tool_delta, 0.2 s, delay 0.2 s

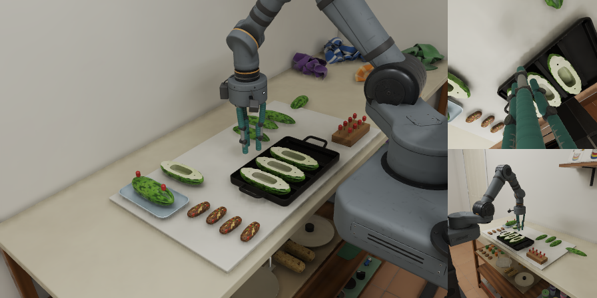R 39 585 1007, 1 100 0, 65 -1 76, 30. Base. Camera 671, -3 51 86, 100 6 0

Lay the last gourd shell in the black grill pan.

R564432496500501498500 B500500500
